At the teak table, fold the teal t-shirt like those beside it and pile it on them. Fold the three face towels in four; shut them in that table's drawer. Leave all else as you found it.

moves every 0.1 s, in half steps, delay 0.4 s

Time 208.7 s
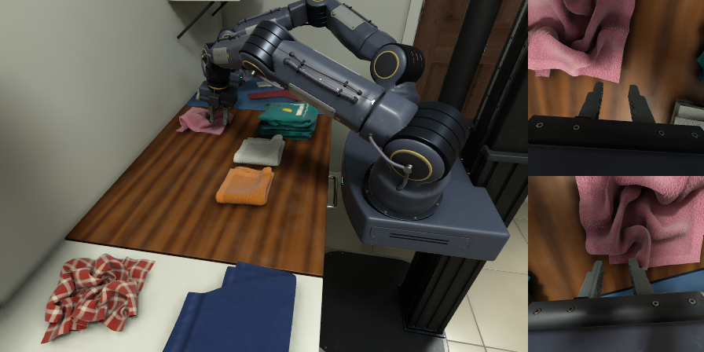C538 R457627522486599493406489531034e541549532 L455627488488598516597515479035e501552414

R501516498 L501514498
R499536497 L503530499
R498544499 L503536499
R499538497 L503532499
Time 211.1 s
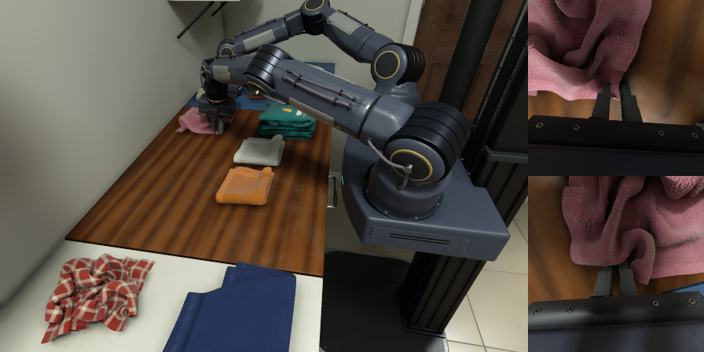C538 R455637523485599493406488531008e538554532 L453637491489598517597515479013e501560417

R498502499
L499504497
hold
hold
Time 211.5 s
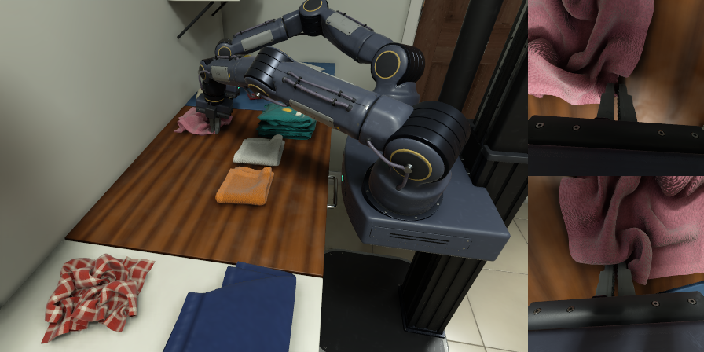C538 R454637524486599494406488531004e537555531 L451637491488598517597516479004e501561418

R502484497501494503500 L502484489500498500500
R503464495500488504500 L500464481498496499500
R504450493500486504500 L497448475497496501500
R505446492500486504500e514484504 L498446470497496501500
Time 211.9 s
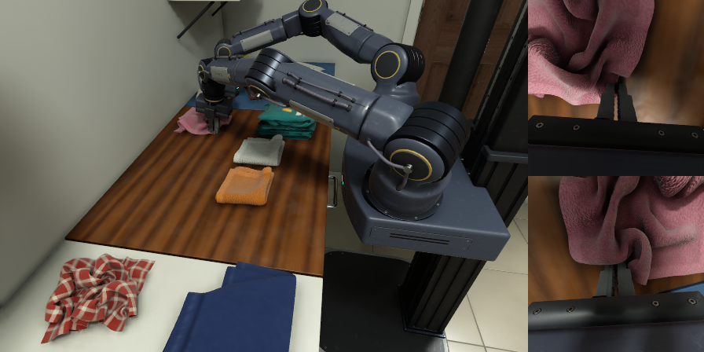C538 R453637524486599493406488531004e537555531 L451637491488598517597516479004e502562418

R505444489499490502500 L497446465
R506442487500494500500 L495444459498498499500
R507440478503498499500 L497444453
R507440471 L498446448498500499500
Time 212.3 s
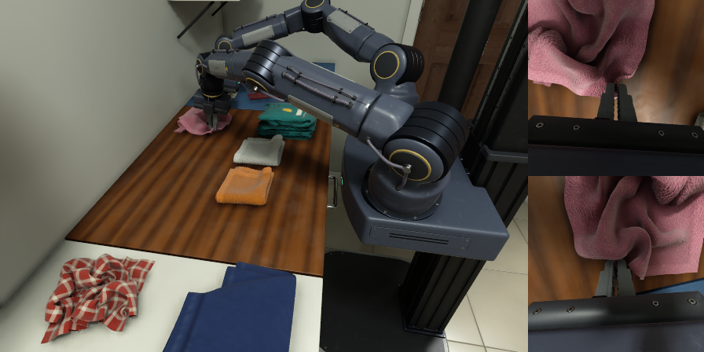C538 R454631523484598492404486524004e539552532 L450630488487598515597516481004e501556415

R507438464504500498500 L496446443496500500500
R509440460 L498446440496500500500
R510438459502498497500 L499442435497500498500e496460447
R511440457e498476484 L500442438497500498500
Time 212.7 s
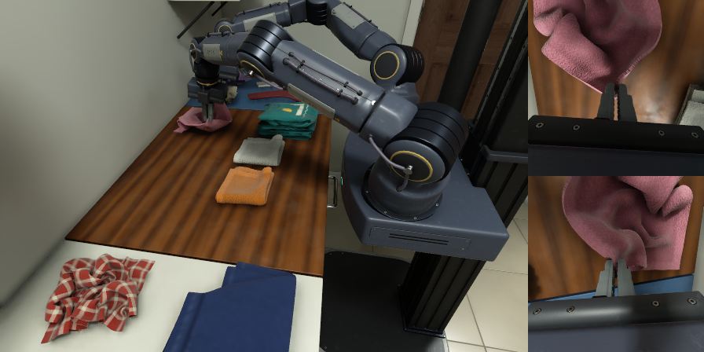C538 R455618520483598492403485520004e541545531 L449618480487598514597515483004e500545407

R512442455502500497500e498476484 L501442439497500498500
R515442455502500497500e499472480 L507440438498500496500
R515440450502500497500e498472477 L512440437498500496500
R518444450500500496500 L512444437495500497500
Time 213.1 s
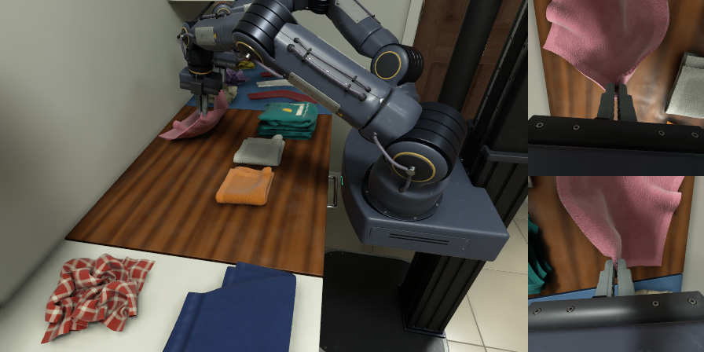C538 R456605513485599494403487519004e542537527 L448606467488599512597514482004e499534396

R517448451500500496500 L513444439
R517450451502500497500 L515448440498500496500
R520450451503498495500 L517448440496500495500
R520452454502498494500 L519452441496500495500
